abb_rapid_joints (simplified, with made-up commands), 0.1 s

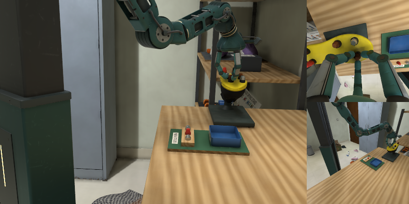R joints 12 29 83 7 -65 170, 617 -106 1008, 12 -3 -99, -99 5 -12, 20, tips 0 -18 153, 16 9 153, -16 9 153. Torso joints 814. Base. Camera -434 -690 1207, 71 66 -25, 68 -73 1
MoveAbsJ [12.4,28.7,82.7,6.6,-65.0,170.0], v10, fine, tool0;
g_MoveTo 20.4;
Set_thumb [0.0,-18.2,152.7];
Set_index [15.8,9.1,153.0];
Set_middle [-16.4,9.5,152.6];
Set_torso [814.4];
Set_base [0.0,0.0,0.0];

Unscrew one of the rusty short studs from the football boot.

MoveAbsJ [12.6,28.6,82.5,7.6,-65.0,168.7], v40, fine, tool0;
g_MoveTo 0.0;
Set_thumb [0.0,-13.2,152.7];
Set_index [10.8,6.1,153.0];
Set_middle [-11.4,6.5,152.6];
